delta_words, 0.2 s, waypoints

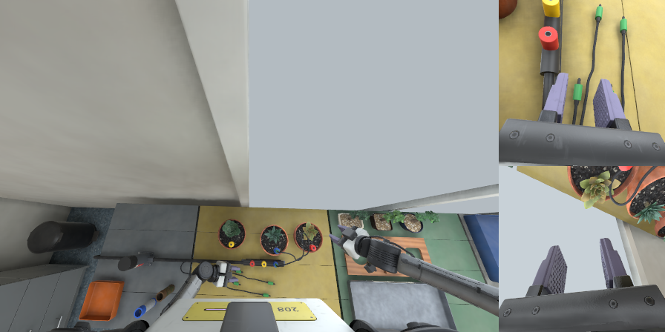R 357 721 -13, -27 91 32, -76 0 -64, 44. L -70 957 -196, 80 59 -13, -16 0 -99, 35. Base. Head 0 69. Camera 1022, 0 93 36, 100 0 0

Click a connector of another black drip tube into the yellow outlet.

R right 0 L right 4 down 15 near 1 tipaway 0 close 17 B500500500
